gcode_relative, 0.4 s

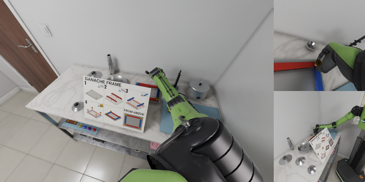R 502 -597 41, 0 0 -100, 9 -100 0, 10, tips 11 30 125, 19 65 125, 7 45 70, -10 42 62. Base. Head -38 48. Camera 112 -49 690, 53 -41 -74, -62 -79 0

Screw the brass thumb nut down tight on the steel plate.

G91 G1 X0.0 Y0.0 Z0.0 A0.0 B0.0 C0.0 S13.5
M100 (thumb) -0.5 -17.1 3.9
M100 (index) -3.5 17.1 4.0
